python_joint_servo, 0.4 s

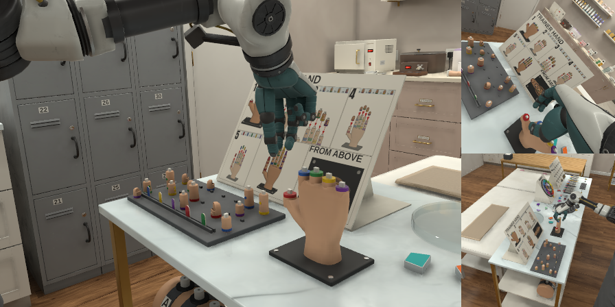R joints 26 45 69 64 -72 -41, 505 -519 180, 0 -1 -100, 91 41 0, 29, tips 15 25 124, 23 69 125, 6 69 125, -10 40 66, -21 39 59. Torso joints 453. Base. Camera 44 -991 331, 59 77 -24, 78 -62 -5
arm.servo_j([0.455, 0.790, 1.204, 1.111, -1.253, -0.718])
arm.gripper.move(0.029)
arm.move_thumb(0.015, 0.025, 0.124)
arm.move_index(0.023, 0.069, 0.125)
arm.move_middle(0.006, 0.069, 0.125)
arm.move_ring(-0.010, 0.040, 0.066)
arm.move_little(-0.021, 0.039, 0.059)
torso.move(0.453)
base.move(0.000, 0.000, 0.000)

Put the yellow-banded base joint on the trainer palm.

arm.servo_j([0.382, 0.646, 1.346, 1.084, -1.331, -0.853])
arm.move_little(-0.021, 0.039, 0.060)
